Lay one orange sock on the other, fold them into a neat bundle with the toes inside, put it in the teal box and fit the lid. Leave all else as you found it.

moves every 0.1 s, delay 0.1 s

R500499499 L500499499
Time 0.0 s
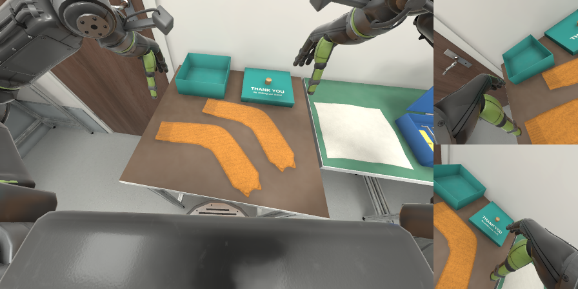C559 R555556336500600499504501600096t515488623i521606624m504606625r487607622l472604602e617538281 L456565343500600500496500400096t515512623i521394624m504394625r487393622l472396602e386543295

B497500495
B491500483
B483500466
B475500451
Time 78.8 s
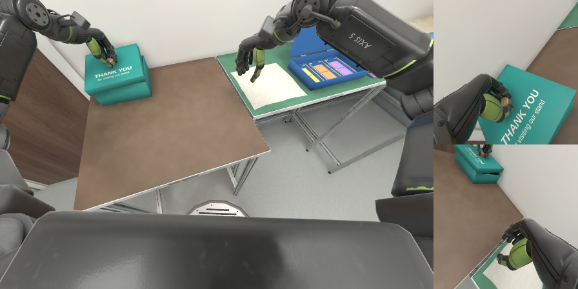C559 R523570358500600500435500576034t515522624i521571626m504572625r488572622l472574609e600542299 L401574384503599512489513401014t516467624i522440625m503438625r488444622l472442609e379556285

L504501504499500501500
L503503503498500501500
L502504502497500502500t502473489i498516494m502515493
L501505501496500503500t502475490i498515494
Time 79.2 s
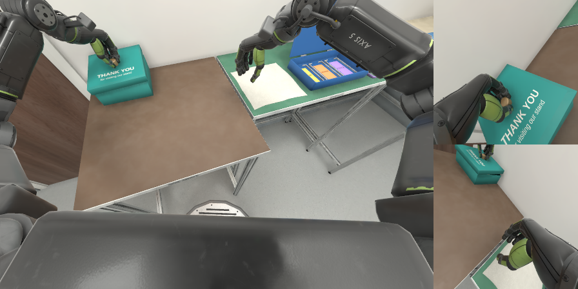C559 R523570358500600500435500576034t515522624i521571626m504572625r488572622l472574609e599542299 L402576386502599511489511401014t515467624i522440625m503437625r488444622l472442609e380556287

L502506500496500503500
L502507500496500502500m502514493
L501507499496500502500
L500505499t502472488
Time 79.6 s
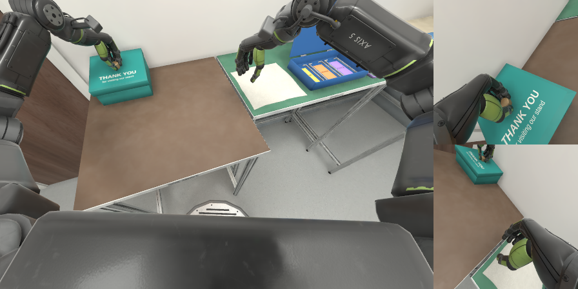C559 R523570358500600500435500576034t515522624i521571626m504572625r488572622l472574609e599542299 L402579386499600505488505401014t515468624i521441625m503438625r488444622l472442609e382556290

L500505499498500501500t503468486i499516494m501514494
Lt503464483i499518492m501515493
Lt504462482i499519492m501516493
hold
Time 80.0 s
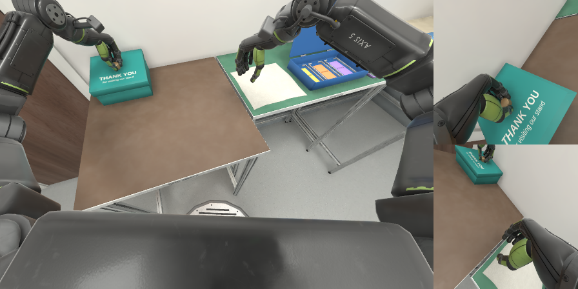C559 R523570358500600500435500576034t515522624i521571626m504572625r488572622l472574609e599542299 L402579387498600504488503401014t515469624i520442624m503438624r488444622l472442609e383556291

Li500518492
L499506499
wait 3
L500507498
hold
hold
L500500499499500500500
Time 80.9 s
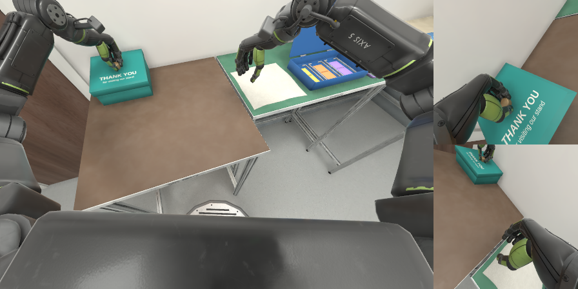C559 R523570358500600500435500576034t515522624i521571626m504572625r488572622l472574609e599542300 L402579387497600504488504401013t515468624i522442624m503438624r488444622l472442609e383556291

L500501499498500500500
L500499499
L499498499
L499498501499501500500
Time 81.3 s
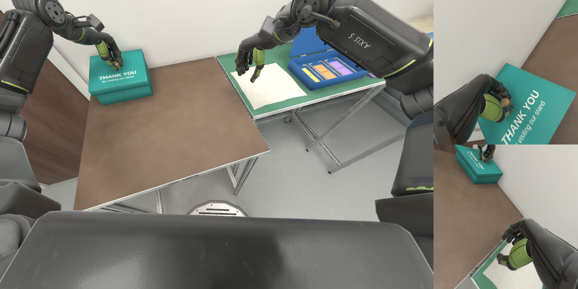C559 R522570358500600500435500576034t515522624i521571626m504572625r488572622l472574609e599542299 L402579386497600503488502401013t515468624i522442624m503438625r488444622l472442609e383556291

L500498502t503466484i498517493
L501499502500501500500t501474489i498513495m502514493
L500501501
L501503500499501500500t501474490
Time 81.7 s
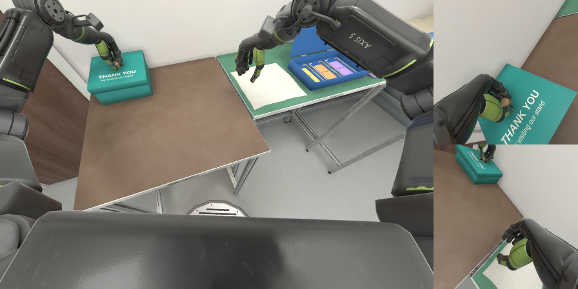C559 R523570358500600500435500576034t515522624i521571626m504572625r488572622l472574609e599542299 L402579387497600502487501401014t515468624i521441625m503438625r488444622l472442609e384555292

L501504499m501514494
L501504499499500501500
L500504499
hold
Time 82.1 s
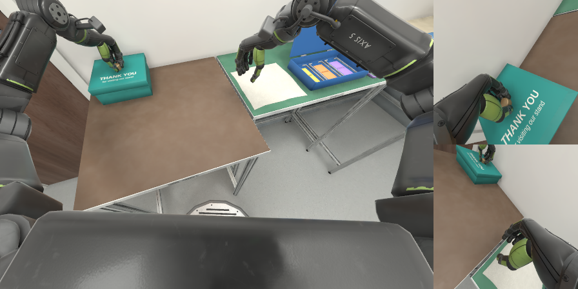C559 R523570358500600500435500576034t515522624i521571626m504572625r488572622l472574609e599542299 L402581387497600500486500401014t515468624i521441625m503438625r488444622l472442609e385556293

L500502499t503470487i499515494m502515492
Lt503467485i499517493m502517492
Lt504463482i499519491m501518491
Lm501517491
L501503499i497519491
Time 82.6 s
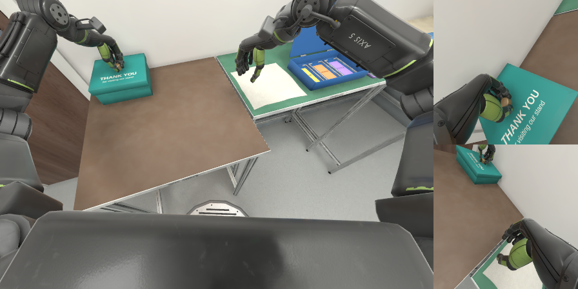C559 R523570358500600500435500576034t515522624i521571626m504572625r488572622l472574609e599542299 L401581388497600500487500401013t515467624i523442624m503438625r488444622l472442609e385556293

L501504499t503464482m502518491
L501505499
L499505499t505464482i500518492m500518491
Li501517493
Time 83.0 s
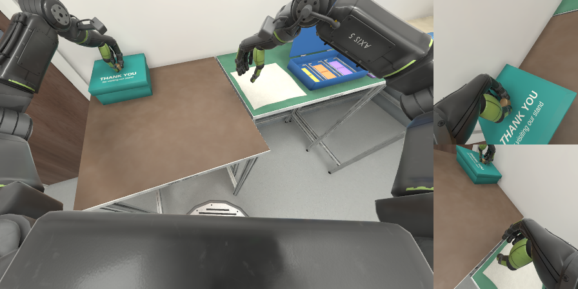C559 R522570358500600500435500576034t515522624i521571626m504572625r488572622l472574609e599542299 L402581388497600501486500401014t512468624i518442624m506437625r488444622l472442609e385556293

L498506499
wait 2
L499502499t504481493i501509497m501510496
L498504499t500501500i500501500m500501500
L497504498t500502500i500498500m500498500r500498500l500498500
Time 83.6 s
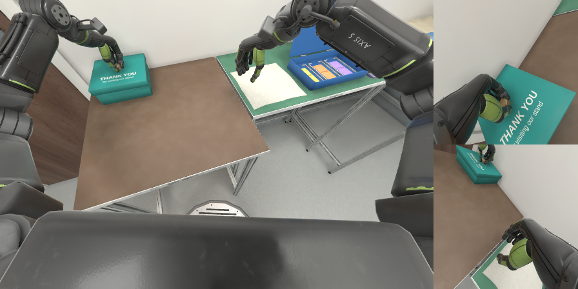C559 R523570358500600500435500576034t515522624i521571626m504572625r488572622l472574609e599542300 L402581388497600500486500401014t512468624i519442624m503436625r488444622l472442609e385556293

Lt500503500i499496500m500496500r500495500l500495500
L498503498t501511500i499488500m500490500r500484500l498486500
Lt502515501i501483501m501486500r500486500l500485501
L499502499t503516501i501482501m501486500r500490500l500488500
